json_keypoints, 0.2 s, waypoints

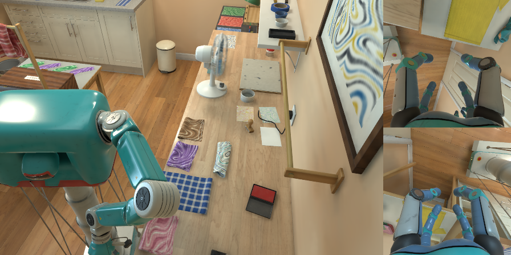R 461 -67 1008, 10 10 -99, -76 65 -1, 36, tips 0 -25 123, 25 0 123, 0 24 123, -25 0 123. L 365 206 1013, 50 -4 -86, 58 76 30, 70, tips 0 42 123, 42 0 123, 0 -41 123, -42 0 124. Base. Camera 707 511 2011, -73 0 -69, 1 100 -1
{"right": {"points": [449.9, -79.2, 1126.9, 482.4, -85.2, 1008.2, 440.2, -48.9, 1007.8], "thumb": [0.0, -24.6, 123.2], "index": [24.6, 0.0, 123.2], "middle": [0.0, 24.4, 123.1], "ring": [-24.6, 0.0, 123.1]}, "left": {"points": [304.6, 210.5, 1116.7, 391.1, 239.4, 1026.8, 339.2, 171.6, 999.7], "thumb": [0.0, 41.6, 123.3], "index": [41.5, 0.0, 123.4], "middle": [0.0, -41.4, 123.2], "ring": [-41.8, 0.0, 123.5]}, "base": [0.0, 0.0, 0.000]}

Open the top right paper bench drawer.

{"right": {"points": [450.2, -78.6, 1126.8, 482.8, -84.7, 1008.2, 440.6, -48.4, 1007.8], "thumb": [0.0, -24.0, 123.1], "index": [24.3, 0.0, 123.2], "middle": [0.0, 23.9, 123.0], "ring": [-24.4, 0.0, 123.1]}, "left": {"points": [304.7, 210.9, 1116.7, 391.3, 239.9, 1026.8, 339.4, 172.0, 999.6], "thumb": [0.0, 41.8, 123.3], "index": [41.9, 0.0, 123.5], "middle": [0.0, -41.3, 123.0], "ring": [-42.1, 0.0, 123.5]}, "base": [-13.6, -3.4, 0.048]}
